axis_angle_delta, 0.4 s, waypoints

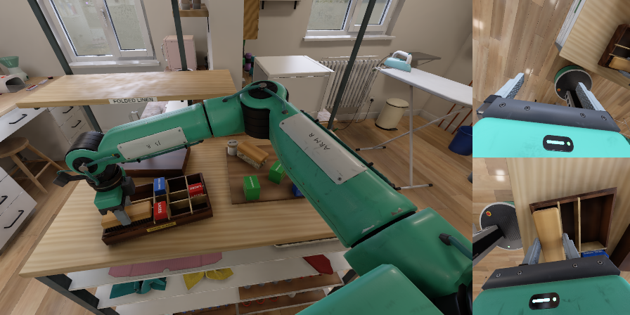R 547 123 81, 0 0 -100, 100 -8 0, 44. L 513 439 267, 0 0 -100, 0 -100 0, 110. Base. Head -23 39. Camera 134 -30 541, 71 -30 -63, -38 -92 0

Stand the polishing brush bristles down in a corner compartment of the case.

right position: -0.1 0.1 -0.9; rotation: 0.47 0.30 -0.83 0.4; gripper: 3.6
left position: 0.0 -0.1 0.0; rotation: 0.71 -0.71 0.00 0.1
base: 0.0 0.0 0.0
